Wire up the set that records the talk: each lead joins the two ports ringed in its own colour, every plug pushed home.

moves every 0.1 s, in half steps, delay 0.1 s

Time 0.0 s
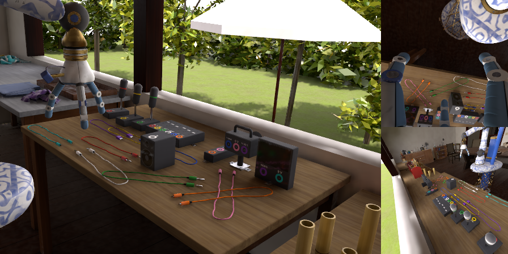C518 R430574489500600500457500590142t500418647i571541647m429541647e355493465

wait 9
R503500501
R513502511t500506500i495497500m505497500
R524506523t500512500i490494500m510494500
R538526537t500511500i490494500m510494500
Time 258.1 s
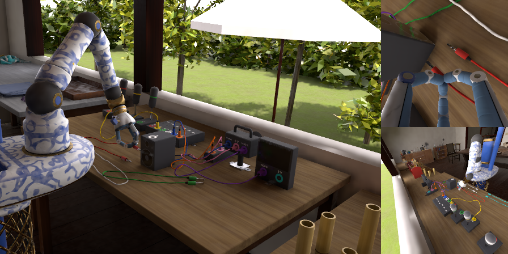C518 R449645616540584462439555557003t500490629i508501632m491502632e410522601

R500496500
R500480500t500503499i487496491m513496491
R500458500
R500434500
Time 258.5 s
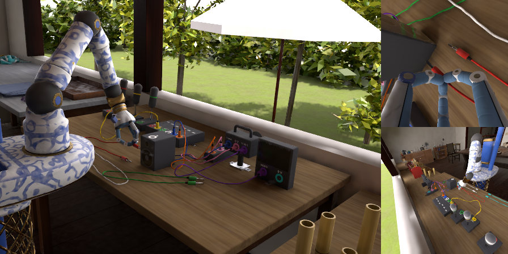C518 R449640616540584463439555557002t500491629i508501633m491502633e410519599

R500416500t500504499
R499412498
R499418498
R500436500
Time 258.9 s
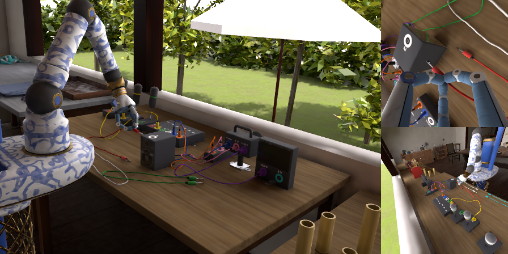C518 R449621616540584463439554557002t500491630i508502633m491502633e407509587

R500456500
R500478500
hold
hold
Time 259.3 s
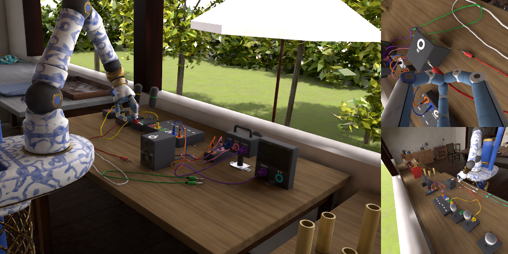C518 R449615616540584462439555557002t500491630i508502633m491502633e406506584

hold
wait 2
B500503500
Ri486495490m514495491 B500509500
B500517500
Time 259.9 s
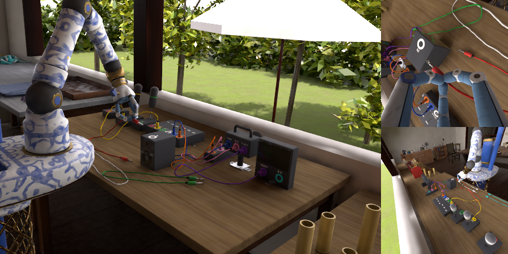C518 R449615616540584462439555557002t500491630i508502633m491502633e405506585

Rt500504498 B501523500
Rm514495490 B501528500
Ri485495490 B500533500
B500538500
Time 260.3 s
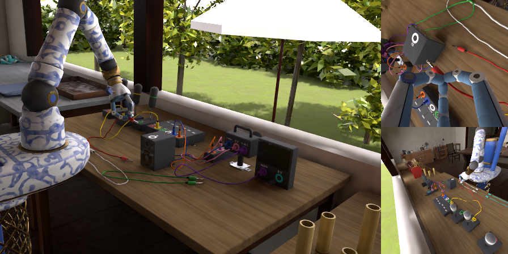C518 R441616625540584462439555557002t500491630i508501634m491502634e396506595

B501543500
Rt500505497i485495489 B501546500
B501549500
B501551500
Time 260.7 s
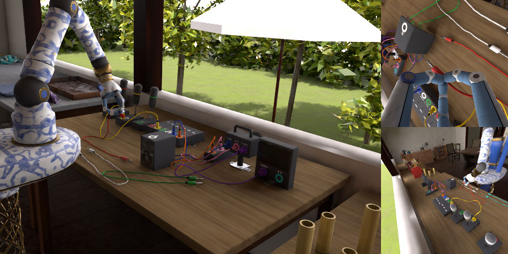C518 R428616639540584462439555557001t500491630i508501634m491502634e383506610

R500500500m515495489 B501551500
B501550500
B501551500
B501549500
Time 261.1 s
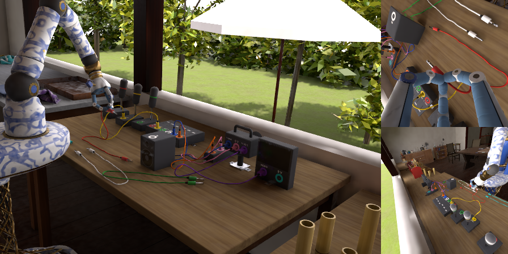C518 R413615656540584462439555557001t500491630i508501634m491502634e368506627

B501546500
B501543500
B501538501
B501533500
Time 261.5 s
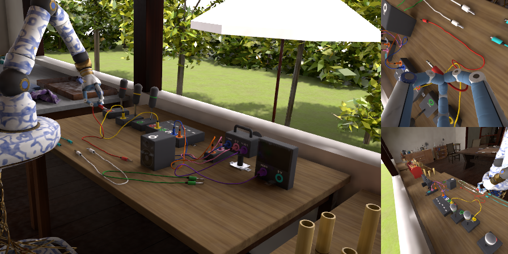C518 R399616671540584462439555557001t500491630i508501634m491502634e355506641

B500528500
B500523500
B500517500
B500510500
